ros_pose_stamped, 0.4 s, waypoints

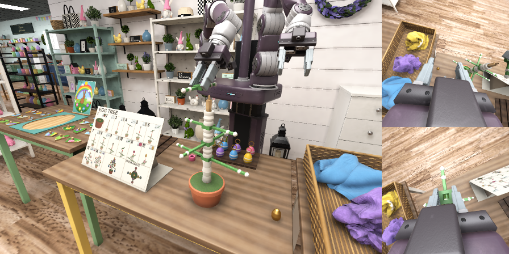R 533 225 1183, 64 6 -77, 8 -100 -1, 31. L 353 415 1225, 68 30 -67, 41 -91 0, 56. Base. Camera 934 618 1269, -63 -68 -36, -73 68 -1
right_pose: {position: {x: 0.5328, y: 0.2250, z: 1.1831}, orientation: {x: -0.939, y: -0.035, z: -0.341, w: 0.019}}
right_gripper: {position: 0.0311}
left_pose: {position: {x: 0.3532, y: 0.4148, z: 1.2249}, orientation: {x: -0.894, y: -0.191, z: -0.396, w: 0.083}}
left_gripper: {position: 0.0557}
base: {forward: 0.0000, left: 0.0000, turn_left: 0.000}

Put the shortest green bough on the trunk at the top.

right_pose: {position: {x: 0.5121, y: 0.2405, z: 1.1630}, orientation: {x: -0.940, y: -0.035, z: -0.338, w: 0.021}}
right_gripper: {position: 0.0000}
left_pose: {position: {x: 0.3528, y: 0.4151, z: 1.2249}, orientation: {x: -0.894, y: -0.191, z: -0.396, w: 0.083}}
base: {forward: 0.0001, left: 0.0001, turn_left: 0.000}
